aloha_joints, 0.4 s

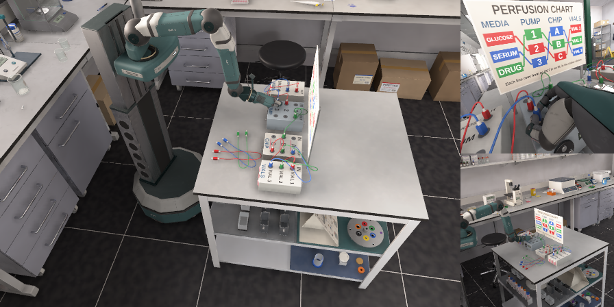R joints -15 73 99 -59 63, 667 204 83, 47 69 -55, 86 -51 10, 0, tips 20 35 106, 19 56 108, 6 45 63. Torso joints 822. Base. Camera 1009 -1028 1173, -30 58 -76, 91 41 -5
[-0.267, 1.272, 1.723, -1.036, 1.105, 0.00, 0.020, 0.035, 0.106, 0.019, 0.056, 0.108, 0.006, 0.045, 0.063, 0.822, 0.000, 0.000, 0.000]

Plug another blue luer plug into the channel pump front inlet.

[-0.265, 1.287, 1.721, -1.039, 1.106, 0.00, 0.020, 0.049, 0.099, 0.022, 0.040, 0.096, 0.006, 0.045, 0.063, 0.822, 0.000, 0.000, 0.000]
